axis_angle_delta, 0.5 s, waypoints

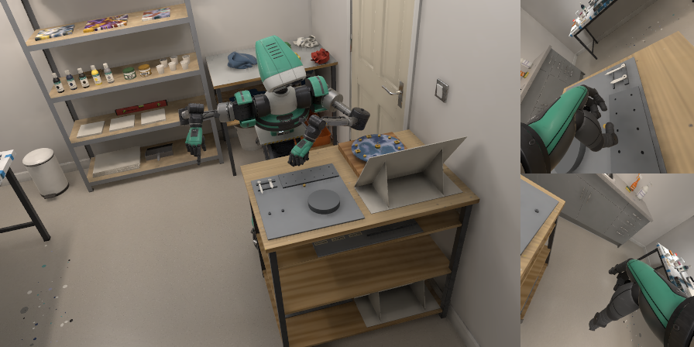R 400 -475 178, 0 0 -100, 94 -35 0, 70, tips 15 -12 123, 16 102 125, 6 44 74, -10 40 66, -22 39 60. L 522 -36 92, -1 1 -100, -33 95 1, 14, tips 17 -25 106, 18 -66 108, 6 -43 74, -10 -40 66, -21 -39 59. Base. Camera 2097 -416 1246, -80 10 -59, 21 97 -12

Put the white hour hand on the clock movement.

right position: 0.0 0.0 0.0; rotation: 0.96 0.28 -0.06 0.1; gripper: 7.0; thumb: 0.0 0.0 0.0; index: 0.0 0.3 -0.1; middle: 0.0 0.0 0.0; ring: 0.0 0.0 0.0; little: 0.0 0.0 0.0
left position: -2.5 -12.2 -1.3; rotation: -0.06 -0.01 -1.00 9.4; gripper: 1.4; thumb: 0.0 -0.1 0.0; index: 0.0 -0.1 0.0; middle: 0.0 0.0 0.0; ring: -0.1 0.0 0.0; little: 0.0 0.0 0.0
base: 0.0 0.0 0.0
